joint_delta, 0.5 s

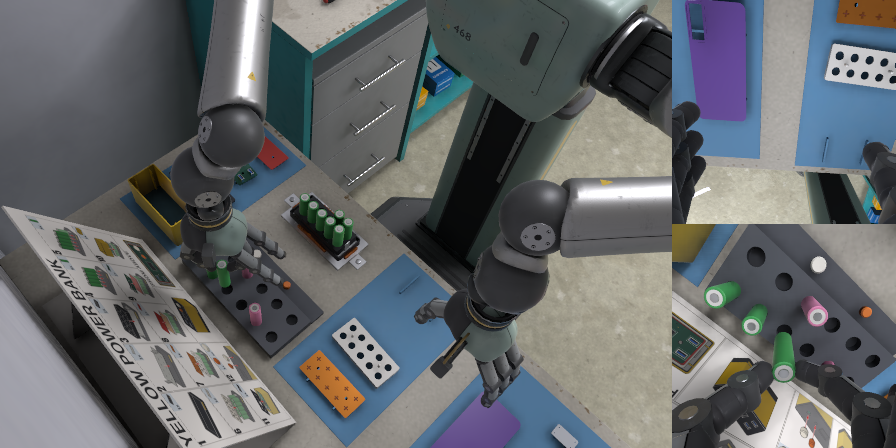R joints 112 5 -125 68 -66 32 18, 637 -71 106, 0 0 -100, -71 71 0, 13, tips 0 -16 145, 23 90 139, 0 14 146, -23 88 141. L joints 133 46 -130 114 -72 23 -119, 490 279 156, 0 0 -100, -1 -100 0, 123, tips 0 71 145, 23 -69 147, 0 -69 147, -23 -69 147. Torso joints 706. Base. Camera 853 336 968, -40 -34 -85, -72 69 6

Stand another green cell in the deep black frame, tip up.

R581589582738475437634488t500510497i500497502m500484494r500501499 L502500501499499502499499t500500500m500500500 T498
